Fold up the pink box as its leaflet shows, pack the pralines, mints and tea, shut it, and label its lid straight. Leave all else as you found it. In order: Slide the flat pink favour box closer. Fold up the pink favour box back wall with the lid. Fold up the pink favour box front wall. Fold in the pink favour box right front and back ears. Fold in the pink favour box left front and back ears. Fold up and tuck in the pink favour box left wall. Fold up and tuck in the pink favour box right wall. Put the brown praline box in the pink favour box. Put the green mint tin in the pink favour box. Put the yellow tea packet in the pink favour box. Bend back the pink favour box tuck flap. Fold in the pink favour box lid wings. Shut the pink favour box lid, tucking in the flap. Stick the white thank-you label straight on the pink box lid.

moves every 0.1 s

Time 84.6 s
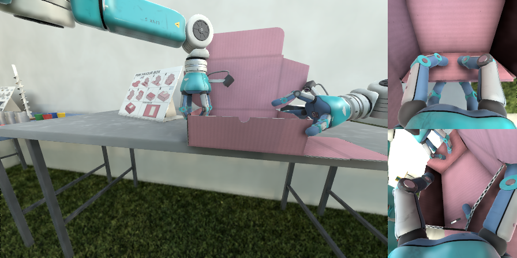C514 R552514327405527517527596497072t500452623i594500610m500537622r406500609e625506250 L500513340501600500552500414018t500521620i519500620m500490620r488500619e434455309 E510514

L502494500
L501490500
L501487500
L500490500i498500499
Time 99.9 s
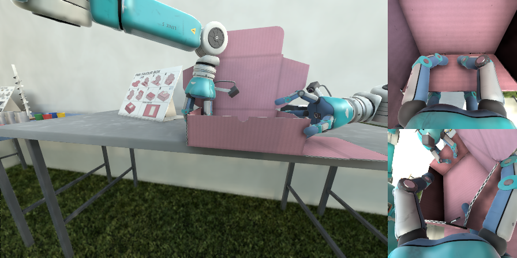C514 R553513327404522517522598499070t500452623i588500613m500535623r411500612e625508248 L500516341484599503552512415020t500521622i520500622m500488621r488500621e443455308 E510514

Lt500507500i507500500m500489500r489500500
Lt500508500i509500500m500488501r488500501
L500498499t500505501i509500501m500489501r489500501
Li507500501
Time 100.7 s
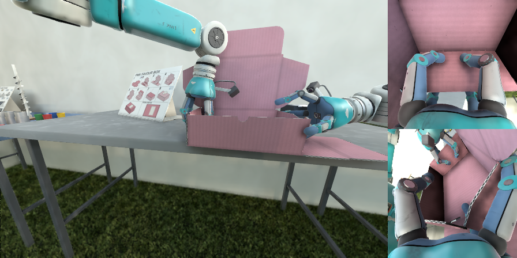C514 R553513327404522517522598499070t500452623i588500613m500535623r411500612e625508248 L500516341484599503552512415027t500524622i523500621m500484620r484500620e443455308 E510514

L500497499500500496500t500492497i488500496m500510495r510500495
L500494499498500492500t500498500i496500499m500502500r502500500
L500492498497500488500t500504502i503500502m500496503r495500503
L501492498497500488500t500504502m500495503
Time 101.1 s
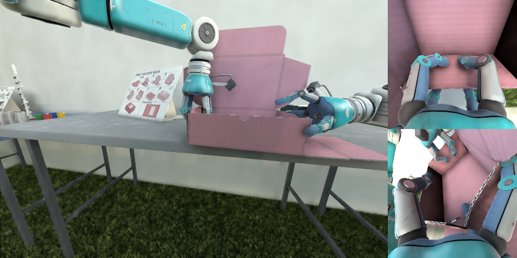C514 R553513327404521517522598499070t500452623i587500614m500535623r411500612e625508248 L500514340497600501553502415021t500521621i520500621m500486620r487500620e437455309 E510514

L500494499r496500502
Lt500502501i502500500m500497501r497500501
Li502500501m500498501r497500501
Lt500502501m500498501
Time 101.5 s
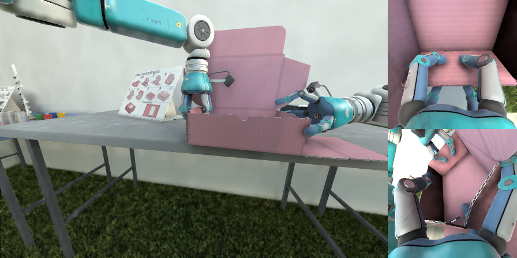C514 R553513327404521517522598499070t500452623i587500614m500535623r411500612e625508248 L500513340500600500553500415028t500524622i523500622m500482622r483500621e435455309 E510514

Lm500498501r498500501
hold
Rm500502499r501500500 Li500500499r499500501
hold
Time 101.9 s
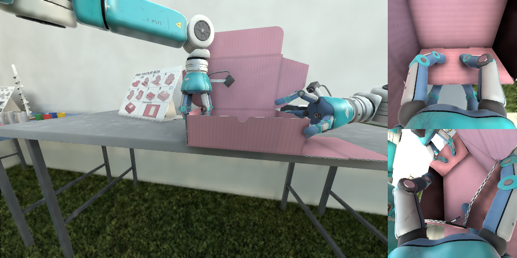C514 R553513327404522517522598499070t500452623i587500614m500535622r411500612e625508248 L500513340500600500553500415031t500525623i525500623m500481622r481500622e435455309 E510514

Lm500499500r499500500
Rr501500501 L500498499500499499500i498500500m500501500r501500500
L501494497499499493500t500495498i491500498m500507497r507500497
R500501500m500504501 L501489496497500487500t500489496i484500494m500515493r515500493
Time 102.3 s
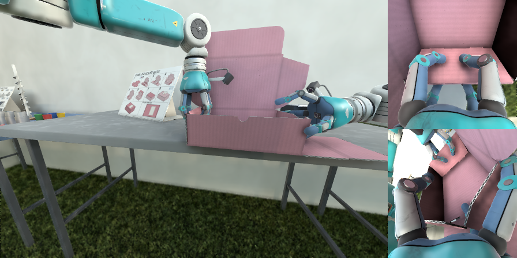C514 R553513327404522517522598499069t500452623i587500614m500534622r410500612e625508248 L501512340507600499553495416028t500523622i522500622m500482622r482500622e433455309 E510514

L500488496496500484500t500484492i477500488m500523487r523500487
R499502499 L500489497496500483500t500483491i475500485m500526483r526500483
R499502499m500502500r501500501 L500491497496500482500t500486491i477500485m500525482r525500482
L499491499496500482500t500483490i474500481m500527479r527500479
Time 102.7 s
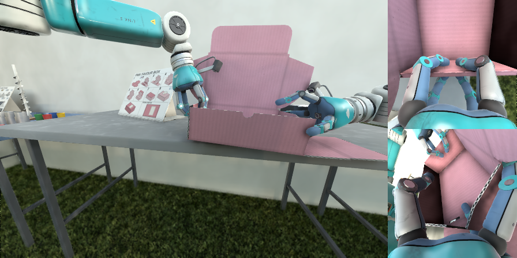C514 R554514327404522517522598499069t500452623i589500613m500534623r409500611e625508248 L500509339530595493551478417016t500517620i516500620m500487619r488500619e421458309 E510514

R498502500m500502500r501500501 L498491499496501482500t500480487i470500476m500530476r529500476
Rm500502500r501500501 L498492500496501481500t500478485i468500474m500531475r530500475
Rm500502499 L498491499496501479500i469500474m500530477r529500476
Ri499500501m500502500 L498491499496502477500m500529478r529500478
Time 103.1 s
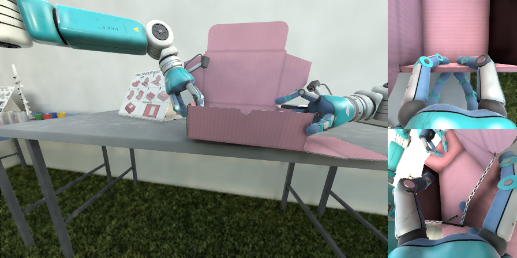C514 R554512327404522518522597499061t500452623i587500614m500526621r409500611e625508249 L499508339547588490547465419020t500520621i517500621m500487618r487500618e412464308 E510514

Rm500502500r501500500 L499489499495502475500t500475483i467500472m500530478r530500477
Rm500504501 L499487499495503473500
Rm500504501 L500487499495503473500i467500473m500533477r533500477
Rm500504502r501500501 L502487498496503477500
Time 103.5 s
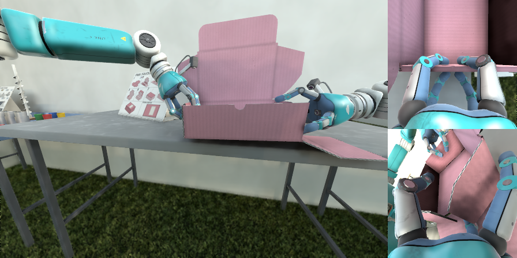C514 R554512327404522518523597499043t500452623i587500614m500508616r411500612e625507249 L497508340559579488541457420021t500520621i517500620m500485617r485500617e405469307 E510514

Rm500504502r501500501
Rm500504502
Rm500504502r501500500
Rm500504502
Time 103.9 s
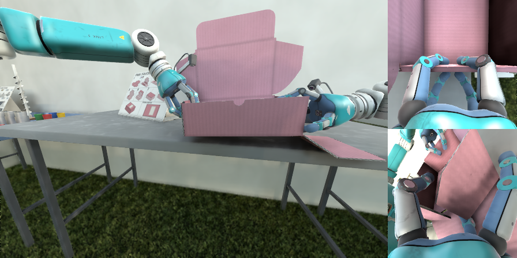C514 R554512327404523518523597499031t500452623i587500614m500496611r412500613e625507249 L497507340560579488541457420021t500520621i517500620m500485617r485500617e404469307 E510514

R500499499500500500500m500503503 L500499499500500500500
Rm500503503r501500501 L500499499
Rt500501500m500503503 Lt500479485m500532475r533500476
Rm500503502 Lt500478485m500530478r531500477
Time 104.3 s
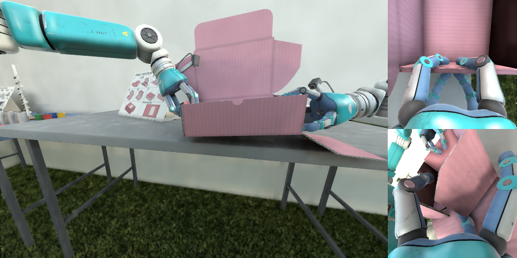C514 R555512327405524518524597499030t500452623i587500614m500496611r412500613e626506248 L496508341555583490544461419016t500518620i517500621m500488617r487500617e406466307 E510514

Rm500503503
Rr500500499
Rm500503502 Lt500477484
Rm500502501
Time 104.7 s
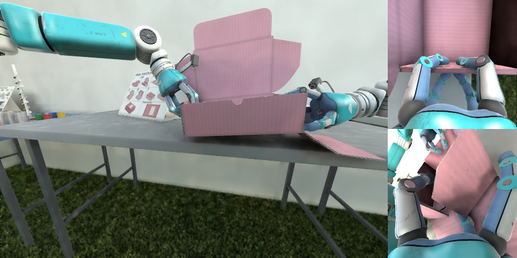C514 R555512327405524518524597499028t500453623i587500614m500495612r414500613e626506248 L496508340556582490544460420016t500518620i517500621m500488617r487500617e405467307 E510514

R497502499m500502500r501500500 L502497498498502490500
R496504499500500502500m500502500r499500500 L503495497497502485500
R496506498500499503500m500502500 L503494497496502481500
R496508498500499503500m500503502 L505492496495503478500
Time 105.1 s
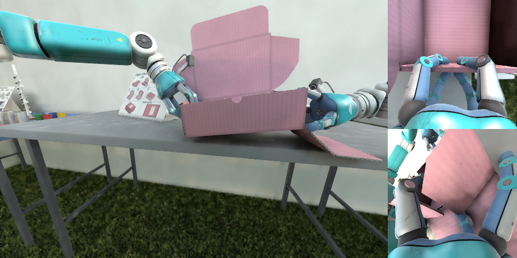C514 R555512327404522518522597499020t500453623i587500614m500486604r412500613e626507248 L496508340563576487539454420018t500519621i517500621m500488617r487500617e403470306 E510514

R495510498500499503500m500503503 L506490497495503476500
R494511498m500503503 L507488496495503474500
R494511498499500502500m500503504r501500501 L508487495495503476500
Rt500499500m500503504
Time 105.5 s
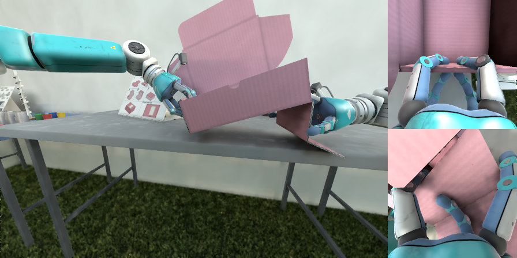C514 R554514327404520518520598498023t500442623i587500614m500479594r410500612e625509248 L497506340575565485530447421018t500519620i517500621m500488616r487500617e399476305 E510514

Rt500504500m500502503
Rr501500500
Rm500502503
hold
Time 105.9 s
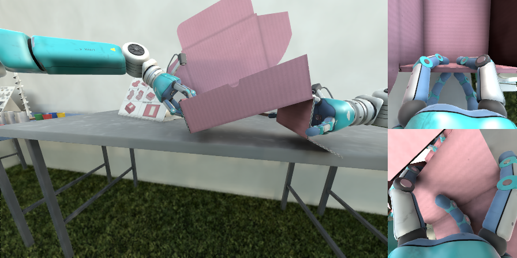C514 R554514326403519518519598498027t500438621i587500614m500478593r411500612e624510248 L497506340576564484529446421018t500519620i517500621m500488616r487500617e399477305 E510514

R504501497 L504494496498503493500
R514495495r501500500 L504493496499503499500
R524487493t500507501 L504494497500502503500
R532478492m500502503r501500500 L500497498500501503500
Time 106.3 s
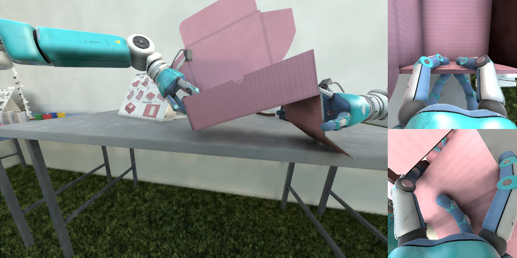C514 R560510324404520518520598498027t500439622i587500614m500479595r412500613e627508246 L499504339570570485533450420016t500518620i516500621m500488617r488500618e402473306 E510514

R532470492m500502503r501500500 L498500499500501502500m500530476r531500475
R528463493m500502503r501500500 L498500499500501502500
R521460495m500502503 L498501499500501502500t500481487i469500474m500530474r530500474
R515462496m500502503 L499500499500501503500i470500475m500529474r529500475
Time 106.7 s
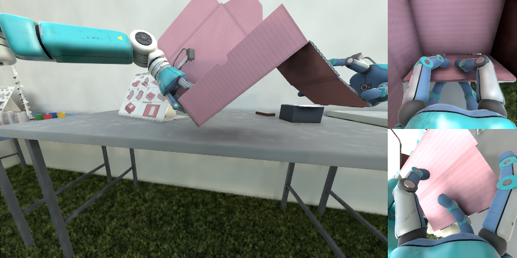C514 R572495322404520518520598498023t500444622i587500614m500481598r414500614e632500243 L499504339566573485534452419012t500515618i515500619m500489619r490500618e403471306 E510514

R508473497m500502503 L499500499i470500476m500529475r528500476
R503488498m500502503 L500499499500500501500i471500476
Rm500502503
Rm500503503
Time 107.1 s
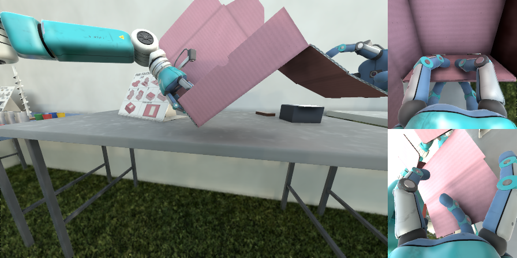C514 R573491322404520518519598498025t500445622i587500614m500483601r415500614e633497243 L499504339565575484535453419012t500515618i515500620m500489619r490500619e404471307 E510514

R500498499m500503503 L499499499500500501500t500483489i471500477m500528476r528500477
R501496499500500499500m500503503 L498499500501499504500
R502495499m500503503 L498499500502499506500
Rm500503503
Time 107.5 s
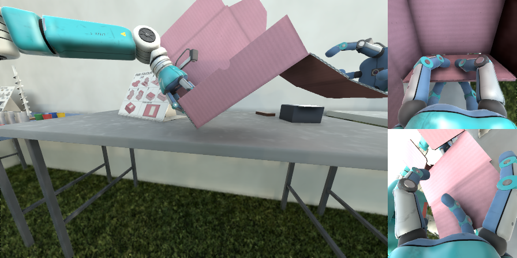C514 R574490322404520518520598498028t500445622i587500614m500486604r415500614e633496243 L498505340560579486539456419012t500515618i515500620m500489619r490500619e405469307 E510514

Rm500503503
Rm500503503 L500498500i472500478m500527477r527500477
hold
Rm500503502
Rm500503502
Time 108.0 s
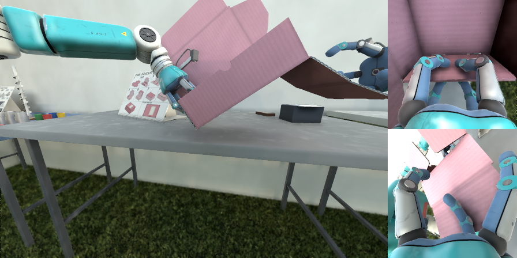C514 R574490322404520518520598498032t500445622i587500614m500489607r415500614e633496243 L498505340560579486539456419012t500515618i515500620m500489619r490500619e405469307 E510514

hold
R500498498m500503502
Rm500503502 L499497499
R500498498
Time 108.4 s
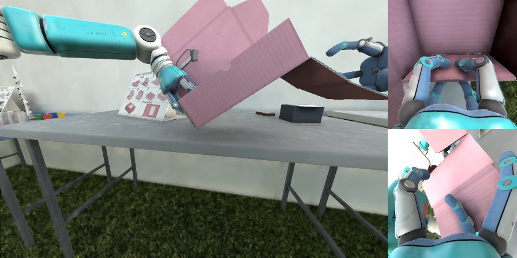C514 R574490322404520518520598498035t500445622i587500614m500492609r415500614e634496243 L498505340560579486539457419012t500515618i515500620m500489619r490500619e405469307 E510514

Rm500503502
hold
Rt500496501i487500507m500514511r511500506
R499497495t500492500i478500509m500513512r523500509 L498502502502500504500
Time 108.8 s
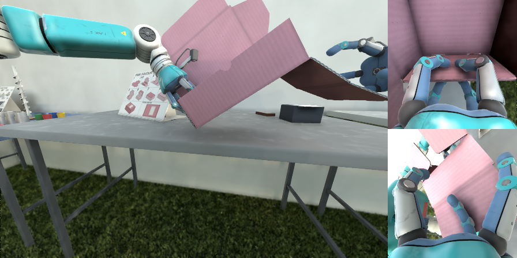C514 R574490321404520518520598498044t500443623i582500617m500500616r419500616e634496242 L498505340559579486539457419012t500515618i515500620m500489619r490500619e405468307 E510514

R498495490t500492500m500511510r522500509 L496506505503500511500
R497494487t500495500i486500504m500503505r516500505 L495508506504500515500
R497495486i491500502m500498502r510500502 L494508507504500516500
R496494486501501499500t500502500i493500500m500496500r507500500 L497507506504499516500
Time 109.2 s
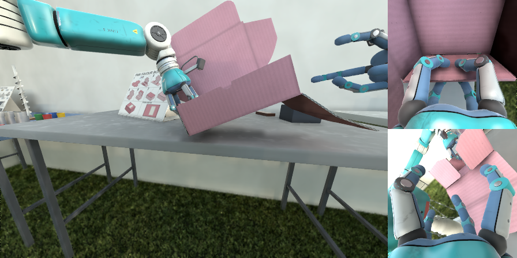C514 R572488316404521518521598498056t500436623i564500623m500506624r439500623e636495239 L495509343540591491547471417012t500515618i515500620m500489619r490500619e411464308 E510514

R494493485501501498500t500505500i494500500r506500500 L502505505504499516500
R488493488502505494500t500509500i495500500r506500500 L506503504504500516500
R482495492503509489500t500511500i494500500r506500500 L507502504503500516500
R479496496503511487500t500510500i494500500m500499500r506500500 L507502501503499515500
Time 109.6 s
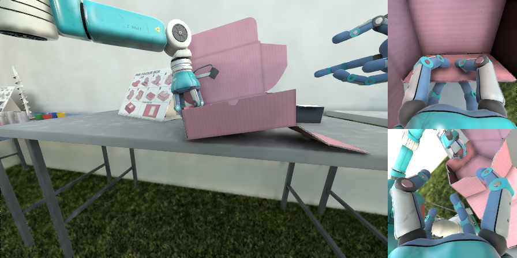C514 R567486312409531527532595499043t500447623i557500623m500503623r446500623e639490233 L497511345517598496553487416011t500514618i515500620m500489619r490500619e424460310 E510514

R479498499504512486500t500508500i494500500r506500500 L507502499504499514500
R479498501504512486500t500506500i494500500r506500500 L505503499503500510500
R480498501504512486500t500506500i494500500r506500500 L502503499
R479498501504512486500t500505500i494500500r506500500 L500502499t500484490i473500479r526500478
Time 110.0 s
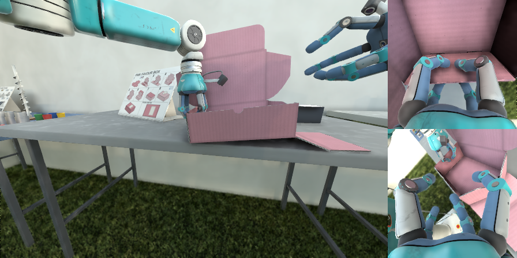C514 R558486314423546545550586497035t500455623i550500623m500503623r453500623e641478232 L499513345506600499554496416011t500514618i515500619m500489619r491500619e432458310 E510514

R479498501505513487500t500505500i495500500r506500500
R480498501505513487500t500505500i495500500r505500500
R480498501504512486500t500505500i495500500r505500500
R480498502504512486500t500505500i495500500r505500500
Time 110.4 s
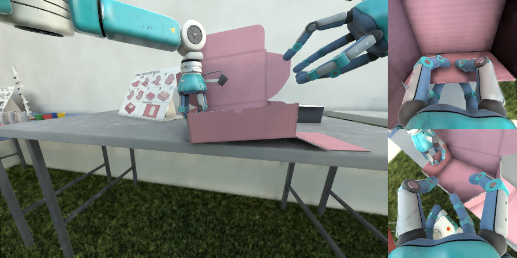C514 R549486314443557559566575492029t500461623i544500623m500503623r458500623e638468239 L499513345506600499554496416011t500514618i515500619m500489619r491500619e432458310 E510514

R479498503504513487500t500505500i495500500r505500500
R477499503504513487500t500505500i495500500r505500500e476493541
R474499504505513487500t500505500i495500500r505500500e468492546
R469500505505512488500t500505500i495500500r504500500e460492549
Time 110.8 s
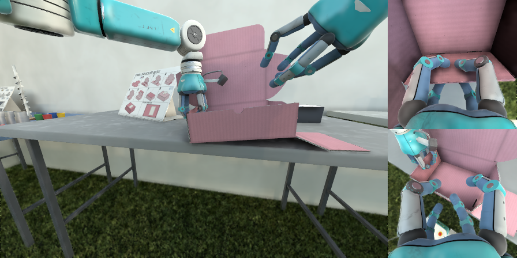C514 R539487316467561572577562483023t500467623i539500623m500503623r464500623e628465256 L499513345506600499554496416011t500514618i515500619m500489619r491500619e432458310 E510514

R464503505504510489500t500505500i495500500r505500500
R463506506502506493500t500505500i495500500r504500500
R464508506501503497500t500505500i495500500r504500500
R466509506t500505500i495500500r504500500
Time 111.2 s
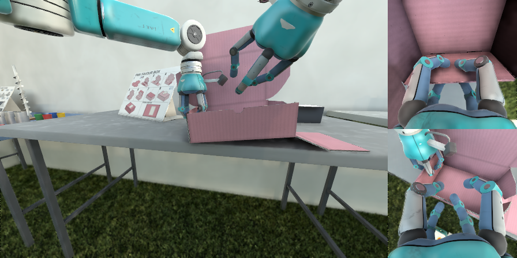C514 R523490319478562576580555478017t500473623i534500623m500503623r468500623e609464274 L499513345506600499554496416011t500514618i515500619m500489619r491500619e432458310 E510514

R465509506t500505500i495500500r504500500
R465509507t500505500i495500500r504500500
R466508507t500506500i495500500r504500500
R476505504t500506500i495500500r504500500
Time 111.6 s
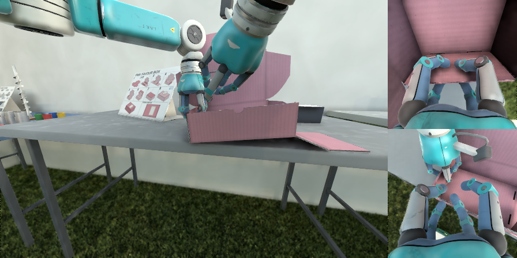C514 R509494322478562575580555478010t500479623i528500623m500503623r473500623e594467282 L499513345506600499554496416011t500514618i514500619m500489619r491500619e432458310 E510514

Rt500506500i495500500r504500500
Rt500506500i495500500r504500500
Rt500506500i495500500r504500500
Rt500506500i495500500r504500500
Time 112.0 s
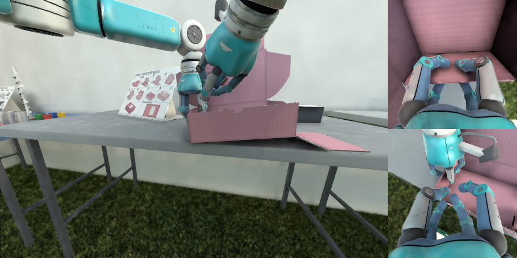C514 R508495322478562576580555478003t500486623i523500623m500503623r477500623e592468283 L499513345506600499554496416011t500514618i514500619m500489619r491500619e432458310 E510514

Rt500506500i495500500r504500500
R500499499t500506499i495500500r504500500
Rt500506499i495500500r504500500
Rt500505500i495500500r504500500
